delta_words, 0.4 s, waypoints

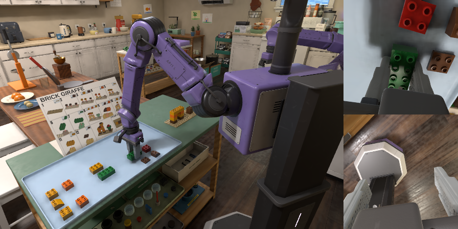R 501 327 1049, 0 100 0, 94 0 33, 94. L -181 592 752, 0 100 0, 78 0 -63, 31. Base. Camera 618, -1 46 89, 100 2 0

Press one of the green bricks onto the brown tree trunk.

R right 1 L right 32 up 54 away 48 ccw 10 close 10 B500500500
